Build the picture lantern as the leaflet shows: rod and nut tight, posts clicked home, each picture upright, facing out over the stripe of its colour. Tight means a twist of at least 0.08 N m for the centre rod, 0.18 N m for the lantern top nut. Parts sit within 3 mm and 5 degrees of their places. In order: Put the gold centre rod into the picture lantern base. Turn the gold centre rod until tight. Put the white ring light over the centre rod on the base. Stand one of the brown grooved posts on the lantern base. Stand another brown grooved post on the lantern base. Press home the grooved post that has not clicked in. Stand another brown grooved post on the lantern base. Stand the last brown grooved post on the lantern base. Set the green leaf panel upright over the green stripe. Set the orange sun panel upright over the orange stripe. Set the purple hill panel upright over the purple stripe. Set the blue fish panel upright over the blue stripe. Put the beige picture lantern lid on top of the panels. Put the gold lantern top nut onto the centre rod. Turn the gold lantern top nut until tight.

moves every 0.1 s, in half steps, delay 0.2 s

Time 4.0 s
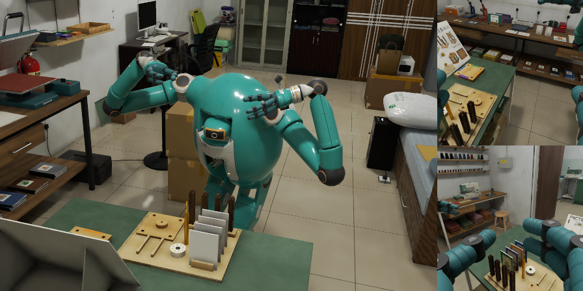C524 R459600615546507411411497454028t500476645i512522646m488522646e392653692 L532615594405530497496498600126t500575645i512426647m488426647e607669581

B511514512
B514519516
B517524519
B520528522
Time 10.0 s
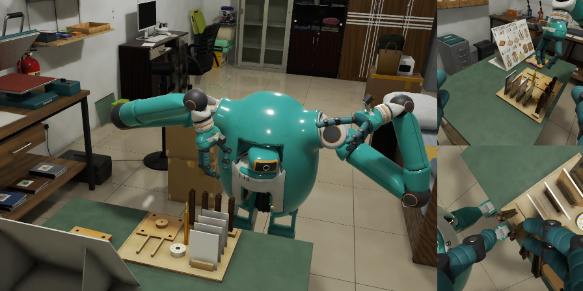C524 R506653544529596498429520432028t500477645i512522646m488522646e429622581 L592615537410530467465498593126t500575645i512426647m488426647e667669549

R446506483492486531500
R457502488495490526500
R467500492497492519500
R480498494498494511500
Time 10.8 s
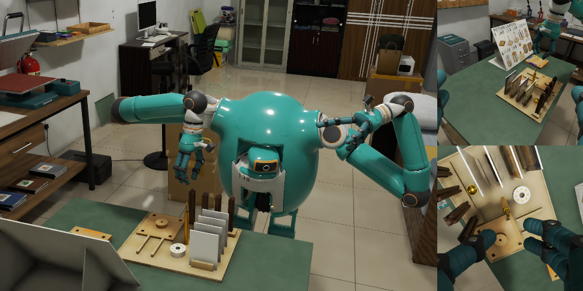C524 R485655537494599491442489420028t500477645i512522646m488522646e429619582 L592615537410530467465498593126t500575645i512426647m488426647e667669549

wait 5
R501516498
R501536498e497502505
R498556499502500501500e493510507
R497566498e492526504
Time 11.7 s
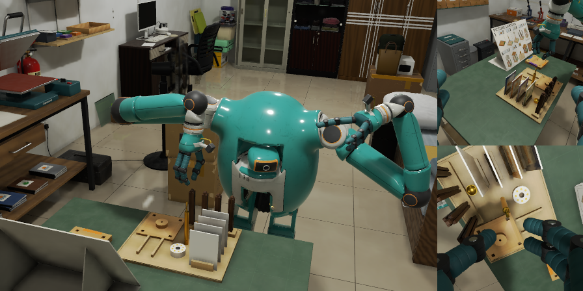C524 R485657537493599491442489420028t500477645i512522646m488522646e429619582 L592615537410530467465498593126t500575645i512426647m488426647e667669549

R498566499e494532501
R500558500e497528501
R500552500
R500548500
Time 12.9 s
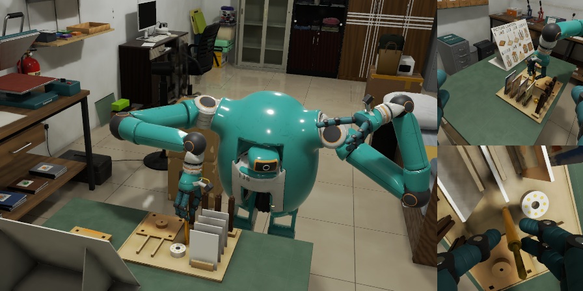C524 R485688537493599492442489419019t500482645i512517646m488517646e427633583 L592615537410530467465498593126t500575645i512426647m488426647e667669549

Rt500502501i500498501m500498501
Rt500504500i500496500m500496500
Ri500495500m500495500
Rt500505500i500495500m500494500
Rt500499500i500495500m500499500
Rt500499500i500495500m500500499
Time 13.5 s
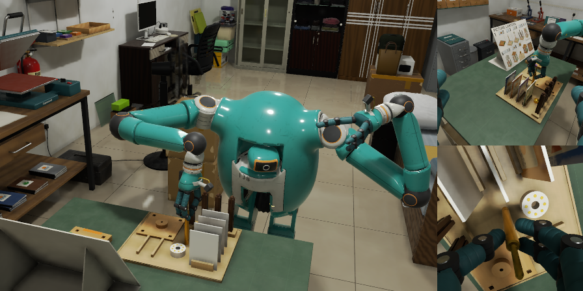C524 R485688537493599491442489419009t500487645i512513647m488513647e427633583 L592615537410530467465498593126t500575645i512426647m488426647e667669549

Ri500495500
Rt500503499i500499499m500497499
Rt500506498i500498498m500494498
hold
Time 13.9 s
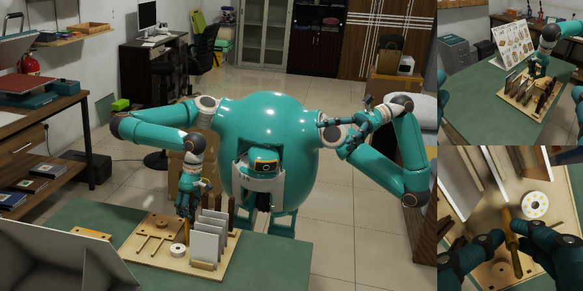C524 R485687537493599491442489419007t500486646i512507647m488513647e427633583 L592615537410530467465498593126t500575645i512426647m488426647e667669549

hold
R500482500
R498460499m500494498
R491434499
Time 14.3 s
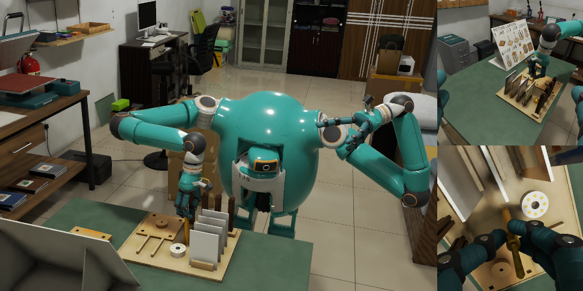C524 R485688537493599491442489419003t500488645i512505645m488512647e427633583 L592615537410530467465498593126t500575645i512426647m488426647e667669549

R481420499t500505498
R461424498502498501500t500506498i500499500m500493498
R440440496502494501500t500507497i500498499m500492497
R416460492500492500500t500507497i500497499m500491497
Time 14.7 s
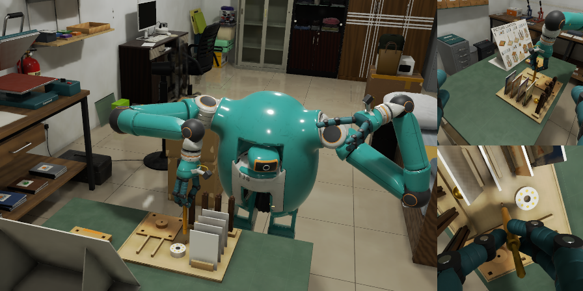C524 R482675537493599491442489420003t500488645i512505645m488512647e426626584 L592615537410530467465498593126t500575645i512426647m488426647e667669549

R397476492500492500500t500508497i500497499m500490496
R386484491499492502500i500497499m500489496e473486566
R382488489499490502500e479484561
R382488489500490500500t500508497m500488496
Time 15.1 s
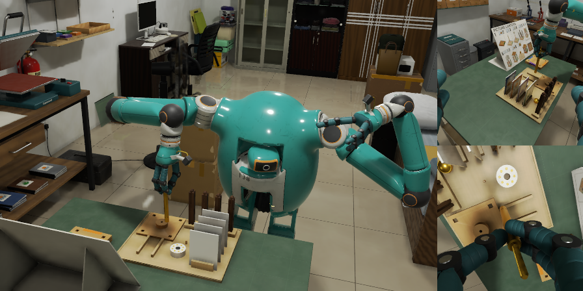C524 R465665535494599492446489417001t500489645i512503644m488512647e421622595 L592615537410530467465498593126t500575645i512426647m488426647e667669549

R384490490500490500500
R384488490499490502500
R384490490499490502500
R384490490499490502500
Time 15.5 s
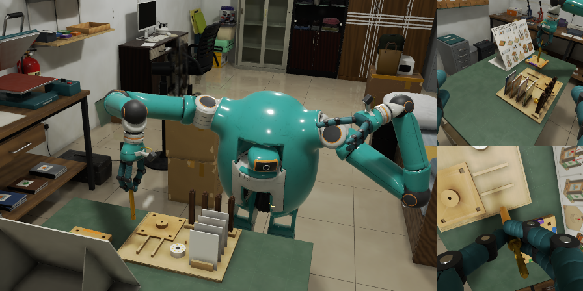C524 R439663533495599491452490413000t500489645i512501644m488512647e417620607 L592615537410530467465498593126t500575645i512426647m488426647e667669549

R388496491499490502500
R406514493499492502500
R427534495501494503500
R451554494501496503500
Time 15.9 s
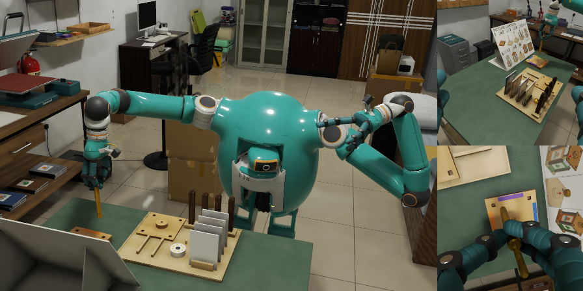C524 R413661531496599490459489410000t500489645i512501644m488512647e416620609 L592615537410530467465498593126t500575645i512426647m488426647e667669549

R470564495
R485556497t500509496i500498500m500487495
R496542499
R502522501
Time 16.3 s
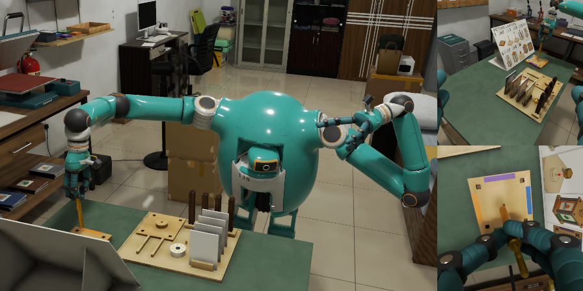C524 R401672530495599491462489408000t500489645i512501644m488512647e416624609 L592615537410530467465498593126t500575645i512426647m488426647e667669549

hold
hold
hold
R500500500500498500500
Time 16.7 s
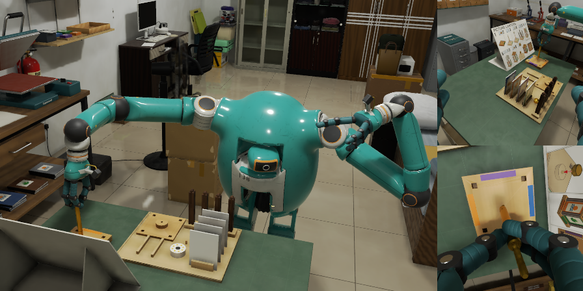C524 R401678530495599490462489408000t500489645i512500644m488512647e415626609 L592615537410530467465498593126t500575645i512426647m488426647e667669549

R500504500497496501500
R499508502494496501500
R501510503494496501500
R501508503497496501500
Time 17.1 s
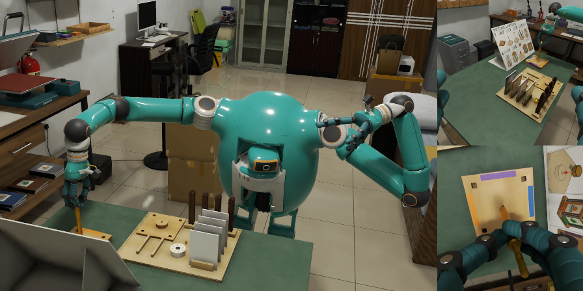C524 R401678530495599489463488408000t500489645i512500644m488512647e415627610 L592615537410530467465498593126t500575645i512426647m488426647e667669549

R502508501
R500508500
R500510500
R500510500
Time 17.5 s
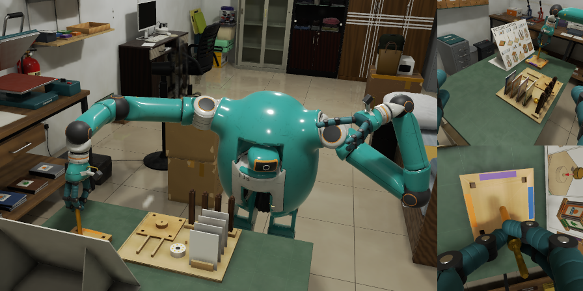C524 R401680531495599487466486407000t500489645i512500644m488512647e415627612 L592615537410530467465498593126t500575645i512426647m488426647e667669549

R500510500
R500510500
R500508500
R500498500
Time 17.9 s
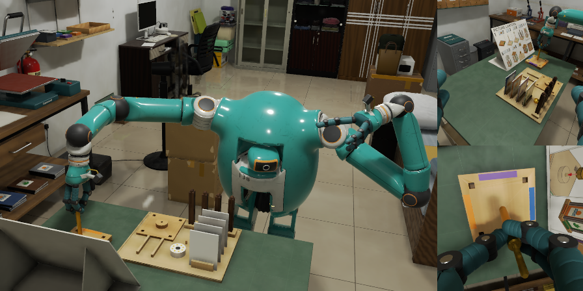C524 R400683531495599487466486407000t500489645i512500644m488512647e415628612 L592615537410530467465498593126t500575645i512426647m488426647e667669549

hold
hold
hold
hold
hold
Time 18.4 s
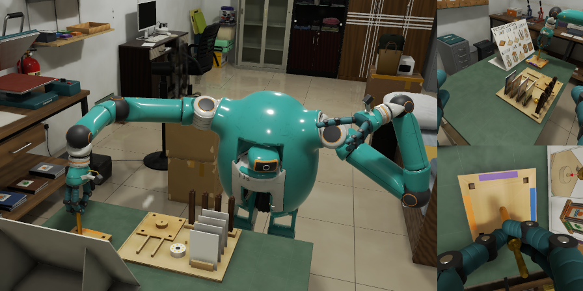C524 R401683531495599487466486407000t500489645i512500644m488512647e415628612 L592615537410530467465498593126t500575645i512426647m488426647e667669549

R501500498t500508497i500499499m500486494
R499500497507498497500
R499498497513498494500
R501500496517500492500
R501500496516508494500
R501500498511548495500
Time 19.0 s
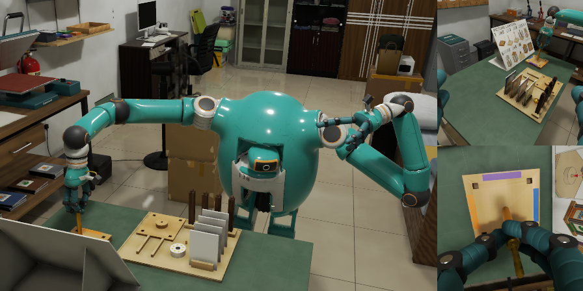C524 R401683530498600493466493406000t500489646i512500643m488511647e415629609 L592615537410530467465498593126t500575645i512426647m488426647e667669549

R504502498504592498500
R504502498501612498500
R504504498499616497500
R504504498499614497500
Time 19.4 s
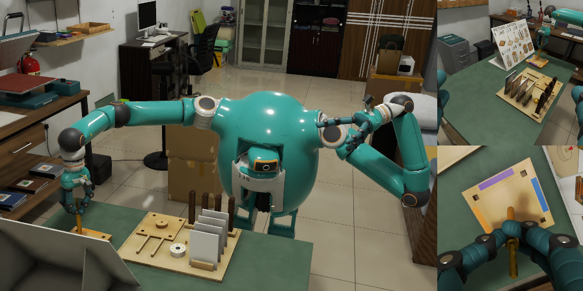C524 R401683530500600500427500432000t500489646i512500643m488511647e417630603 L592615537410530467465498593126t500575645i512426647m488426647e667669549

R505504496501614498500
R505506496501616498500
R505506496499616497500
R502504497499614497500
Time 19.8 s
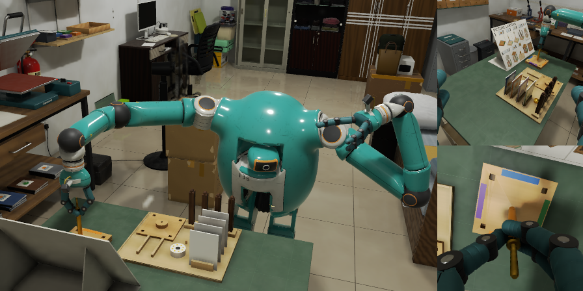C524 R400683529499600500401499513000t500490645i512500643m488512647e417630602 L592615537410530467465498593126t500575645i512426647m488426647e667669549

R502504497499614497500
R501504496499616497500
R499504497501616498500
R499504497501616498500
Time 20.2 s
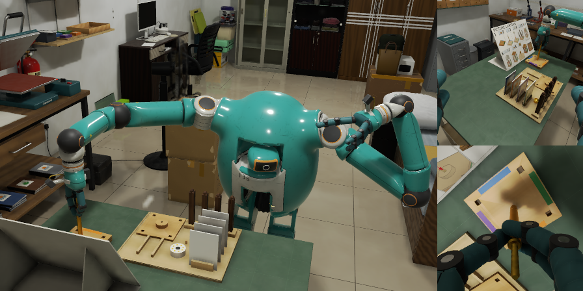C524 R400683529500600500446500584000t500491645i512500643m488512647e418630601 L592615537410530467465498593126t500575645i512426647m488426647e667669549

R501504498499616497500
R501504498498616499500e499494502
R501504498500616500500
R501504498501616498500
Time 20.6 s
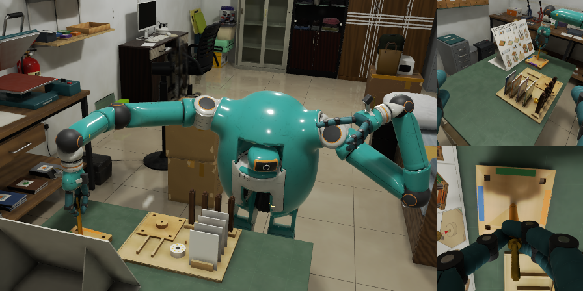C524 R400684529500600500531500595000t500491645i512500643m488511647e418631601 L592615537410530467465498593126t500575645i512426647m488426647e667669549

R500504500499616497500
R500502500499614497500
R500502500499614497500
R502502501500616500500
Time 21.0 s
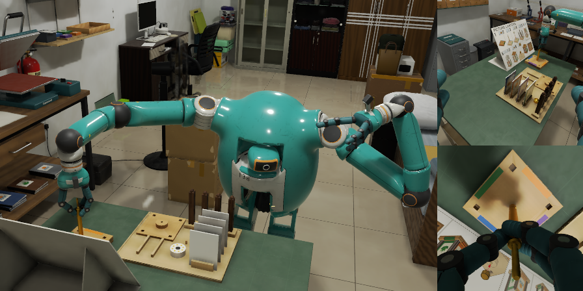C524 R399684529500600500593500537000t500491645i512500643m488511647e418630601 L592615537410530467465498593126t500575645i512426647m488426647e667669549

R502504501500616500500
R503504499501616498500
R503504499499616497500
R503504499499616497500
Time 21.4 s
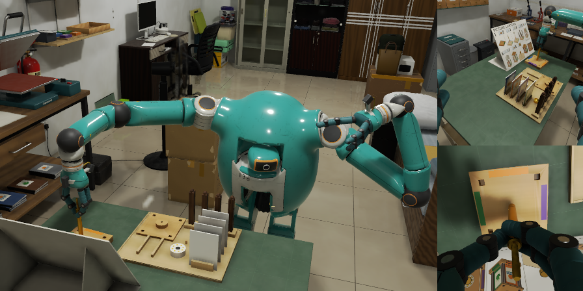C524 R400684530500600500588500452000t500491645i512499643m488511647e417630602 L592615537410530467465498593126t500575645i512426647m488426647e667669549

R502504501501608498500t500505498m500490496
R500504500500566500500t500502499m500497499
R498504499500524500500t500499500i500501500m500501500
Rt500498500i500503500m500502500
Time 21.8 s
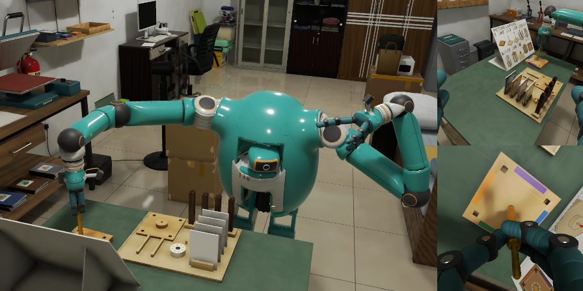C524 R400684530500600500527500404000t500490645i512499643m488511647e417630603 L592615537410530467465498593126t500575645i512426647m488426647e667669549

Rt500497500i500505501m500503500
Rt500496500i500506501m500504500
Rt500498500i500507502m500504500
Ri500507502m500503500
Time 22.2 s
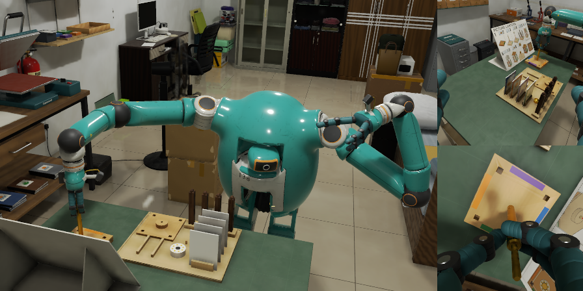C524 R400684530500600500522500402003t500487645i512500642m488513647e417630603 L592615537410530467465498593126t500575645i512426647m488426647e667669549

Rm500501500
Ri500505501m500499500
R497502498499492502500
R497502498499450502500
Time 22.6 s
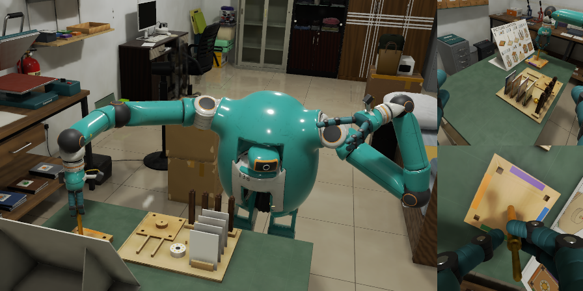C524 R400684530500600500522500402008t500485645i512505643m488516647e417630603 L592615537410530467465498593126t500575645i512426647m488426647e667669549

R496500499499406502500
R494500498499386502500
R495500497501382503500i500501501
R495500497501382503500i500499500
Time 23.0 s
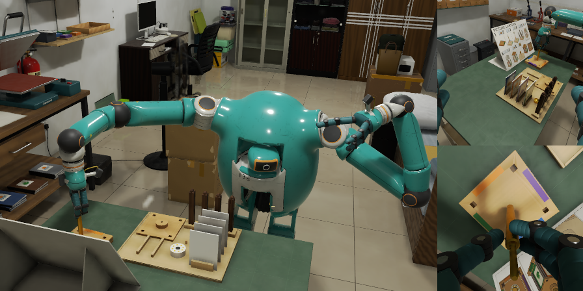C524 R400684530500600499563499423009t500485645i512508644m488515647e417630603 L592615537410530467465498593126t500575645i512426647m488426647e667669549

R496500495499382502500i500497500
R498500496499384502500i500496499
R497500498501384503500i500494498e501494498
R498500496501384503500i500493497
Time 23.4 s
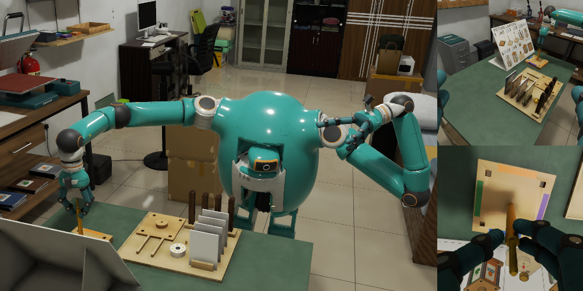C524 R400684529500600499600500501011t500485645i512511646m488515647e417630602 L592615537410530467465498593126t500575645i512426647m488426647e667669549

R501500496499384502500i500492497
R503498495499382502500i500492497
R504500498499382502500i500493497
R505500496499384502500i500494497
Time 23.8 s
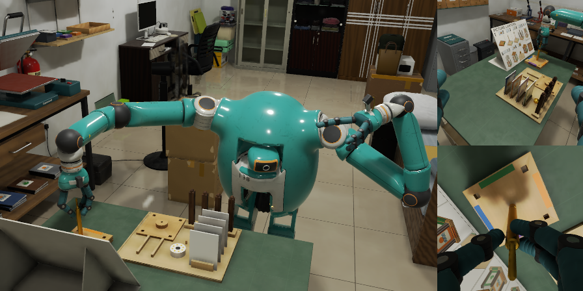C524 R400684529500600500563500578009t500485645i512507644m488515647e418630601 L592615537410530467465498593126t500575645i512426647m488426647e667669549

R506500499499384502500
R507500500499384502500
R504500501501384503500
R504498501501382503500
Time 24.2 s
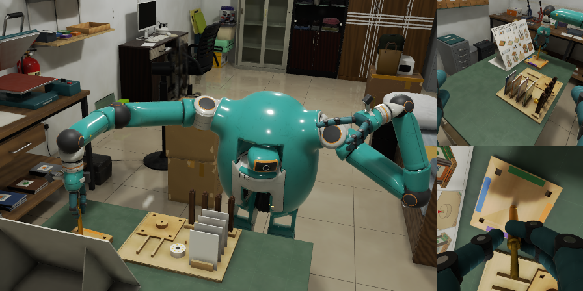C524 R400684528500600499479501598007t500485645i512503642m488515647e418630601 L592615537410530467465498593126t500575645i512426647m488426647e667669549

R506498502500384500500i500499500
R504498505500384500500
R503498507499382502500i500499500
R501500506501384503500i500499500
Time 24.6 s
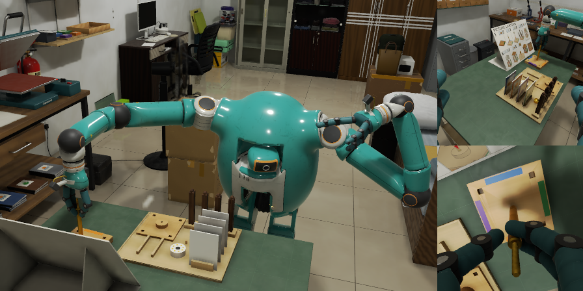C524 R401683529500600500411500546007t500485645i512503643m488515647e417630601 L592615537410530467465498593126t500575645i512426647m488426647e667669549

R499500504501384503500i500499500
R499500504499384502500i500500499
R498500506499384502500t500504500i500502503m500495500
R497500505501384503500t500505500m500494499
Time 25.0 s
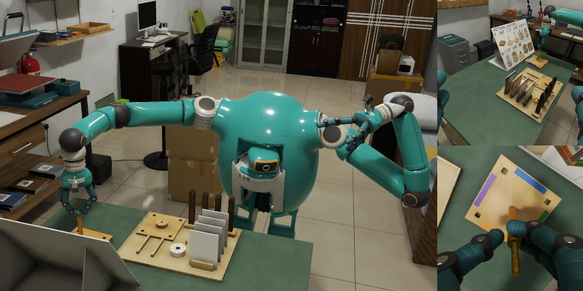C524 R401683529500600500408500460007t500485645i512504643m488515647e417630602 L592615537410530467465498593126t500575645i512426647m488426647e667669549

R495498504502392501500t500505500m500497500e502492501
R496500502500434500500t500505500i500498501m500500499
R497500501500476500500t500502499i500498499m500497499
Rt500506497i500495498m500493498
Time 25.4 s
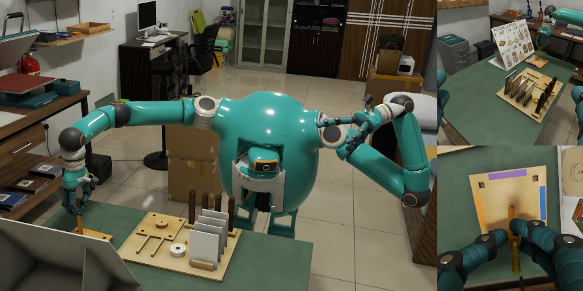C524 R401683530500600500466500406004t500489646i512507647m488512647e417630603 L592615537410530467465498593126t500575645i512426647m488426647e667669549

Rt500509495i500492496m500490497
Rt500506497i500495498m500494498
Rt500502499i500499499m500499499
Rt500499500i500502500m500502500
Rt500497500i500503500m500503500
Rt500496500i500504500m500504500
Rt500495500i500505501m500505500
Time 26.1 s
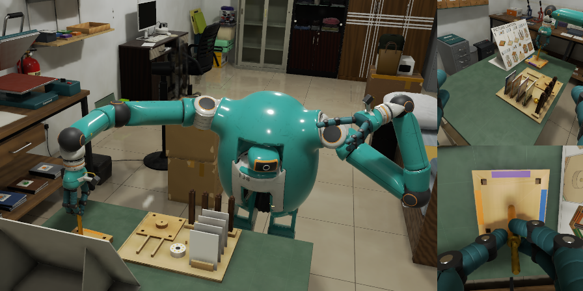C524 R401683530500600500470500404003t500489645i512507646m488512647e417629603 L592615537410530467465498593126t500575645i512426647m488426647e667669549

Rt500494500i500512501m500507500
Ri500512501m500503500
Ri500508500
Ri500502500m500499500
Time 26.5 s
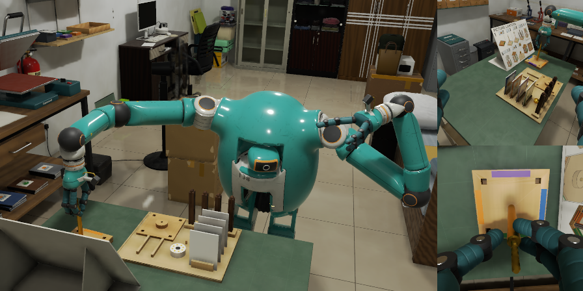C524 R401683530500600500470500405015t500483645i512513647m488518647e417629603 L592615537410530467465498593126t500575645i512426647m488426647e667669549

Ri500498500
hold
hold
R504500498t500501500m500499500
R507498497t500505499i500496499m500496499
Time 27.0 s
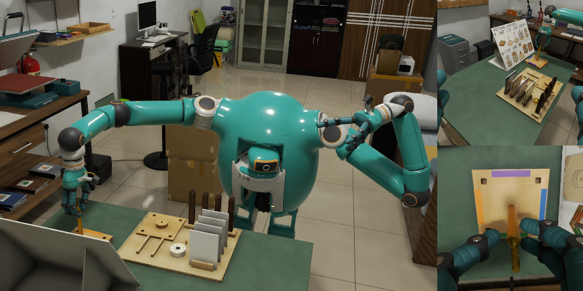C524 R401683530500600500470500405020t500481645i512518647m488518647e417629603 L592615537410530467465498593126t500575645i512426647m488426647e667669549

R504498498t500505500i500495500m500495500
R501500498t500504500i500495500m500495500
Rt500504500i500495500m500496500
Rt500504500i500495500m500499500
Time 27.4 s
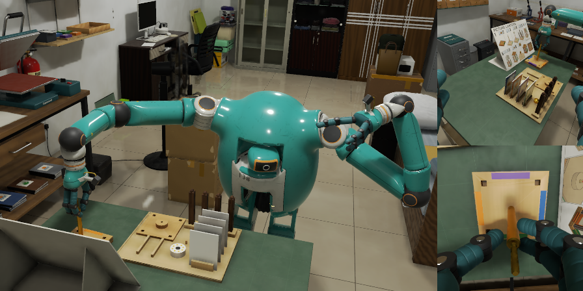C524 R401683530500600500470500405012t500485645i512515647m488515647e417629603 L592615537410530467465498593126t500575645i512426647m488426647e667669549

Rt500504500i500495500m500501500
Rt500499500i500495500
Ri500495500
Rt500503499i500499499m500497499
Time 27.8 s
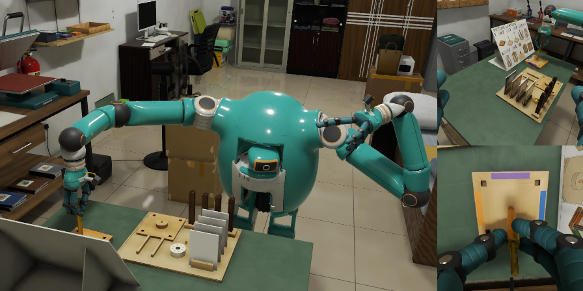C524 R401683530500600500470500405006t500488645i512509647m488515647e417629603 L592615537410530467465498593126t500575645i512426647m488426647e667669549

Rt500507498i500497498m500494498
hold
Rt500504499i500499500
hold
Rt500504498
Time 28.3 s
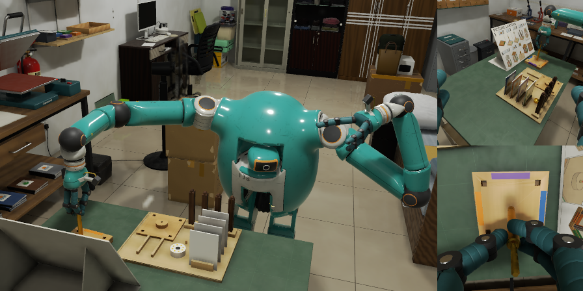C524 R401683530500600500470500405002t500490645i512505645m488514647e417629603 L592615537410530467465498593126t500575645i512426647m488426647e667669549

Rt500505498i500499499m500494498
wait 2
Rt500506498
R498498499
hold
Ri500499500
Rt500506497m500493498
hold
R500500500500524500500t500507497
R501502498500570500500
R502502497500600500500
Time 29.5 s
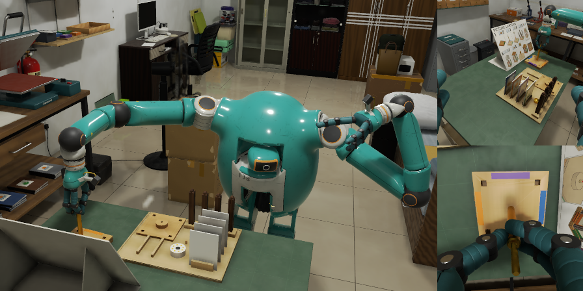C524 R401683530500600500468500405001t500490645i512503645m488513647e417629603 L592615537410530467465498593126t500575645i512426647m488426647e667669549

R502502497501608498500i500499499m500492497
R502504497499610497500t500508496i500498499m500491497
R502504497499608497500t500509496i500497499m500490496
R502504497501608498500i500498499
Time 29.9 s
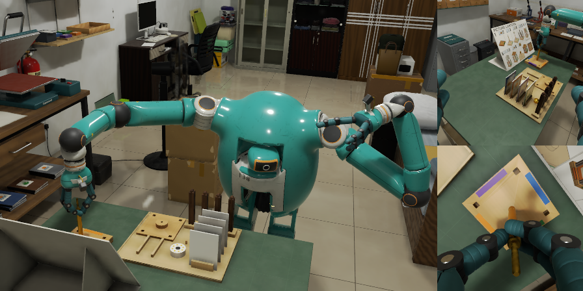C524 R402683529500600500413500452000t500491645i512502644m488514647e417630602 L592615537410530467465498593126t500575645i512426647m488426647e667669549

R502504497501610498500
R502504497501610498500m500489496
R501502496499608497500
R499502497499608497500
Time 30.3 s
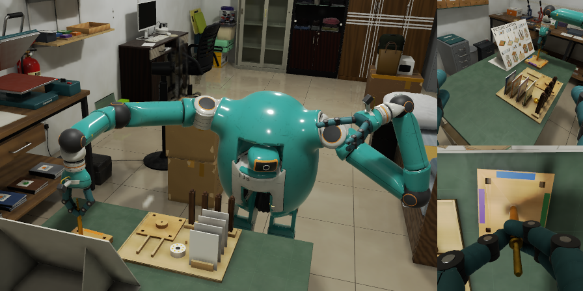C524 R402683528500600500405500532000t500492644i512502644m488514647e418630601 L592615537410530467465498593126t500575645i512426647m488426647e667669549

R499502497501610498500t500506497i500497499m500487495
R499502497501610498500
R498502499501608498500
R500502500501608498500
